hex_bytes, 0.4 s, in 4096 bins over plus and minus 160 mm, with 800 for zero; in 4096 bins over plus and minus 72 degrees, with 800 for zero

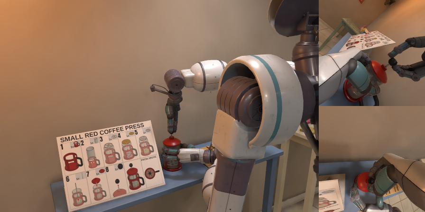R 45 492 1212, -6 94 -34, 16 35 92, 24, tips 21 35 152, 34 80 154, 8 78 154. L 51 592 1199, -56 13 82, 82 -1 57, 81, tips 22 -9 153, 30 -107 155, 6 -112 155. Base. Camera 699, -1 29 96, 100 3 0

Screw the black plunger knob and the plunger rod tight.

8157F88017FD64E35ABD78007E67FE800800800800823801800800800800800800718800800800800800800800800800800800800
